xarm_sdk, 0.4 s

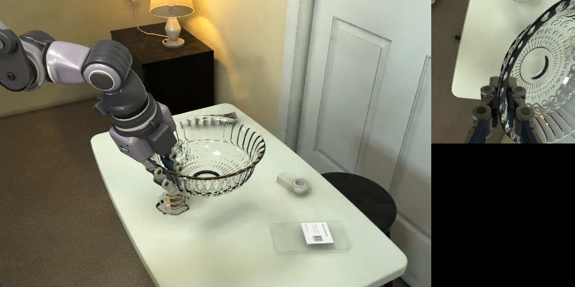R 362 -175 905, 34 12 -93, 87 34 36, 7. Camera 165 -710 1344, 39 74 -55, 89 -46 0
arm.set_servo_cartesian([362.4, -174.9, 904.7, 158.7, 0.6, 111.0])
arm.set_gripper_position(55)

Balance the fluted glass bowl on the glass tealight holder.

arm.set_servo_cartesian([361.3, -161.6, 910.4, 157.7, 0.4, 110.0])
arm.set_gripper_position(0)
